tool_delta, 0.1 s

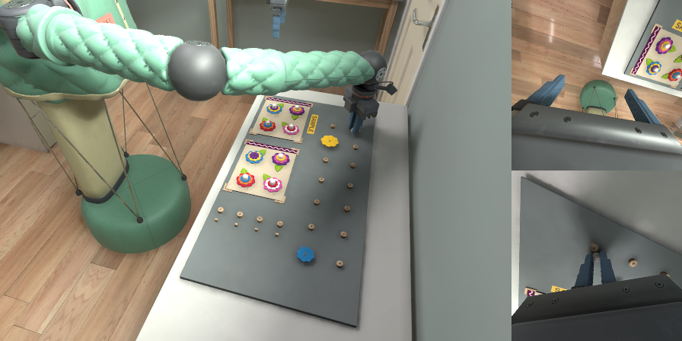R 312 703 863, 0 100 0, 36 0 -93, 13. L 82 531 1194, 0 100 0, -21 0 -98, 110. Camera 739, 0 72 69, 100 0 0

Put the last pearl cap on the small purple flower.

R495500486500500500487 L500500500
